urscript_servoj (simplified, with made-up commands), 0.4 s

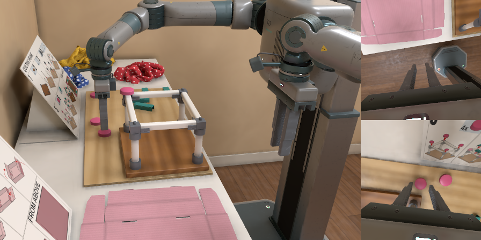R joints 89 15 -100 73 -88 80 -121, 700 -52 56, 0 0 -100, -2 -100 0, 56. L joints 85 95 -65 141 106 -102 47, 313 450 221, 0 0 -100, -2 -100 0, 31. Torso joints 692. Base. Camera 714 1100 640, -21 -87 -45, -97 22 4
right: servoj([1.5556, 0.2585, -1.7478, 1.2725, -1.5354, 1.3893, -2.1088])
right: rq_move(144)
left: servoj([1.4911, 1.6541, -1.1417, 2.4573, 1.8446, -1.7804, 0.8141])
left: rq_move(194)
set_torso([0.692])
set_base([0.000, 0.000, 0.0000])

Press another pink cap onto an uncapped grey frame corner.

right: servoj([1.5452, 0.2581, -1.7520, 1.2711, -1.5447, 1.3764, -2.1076])
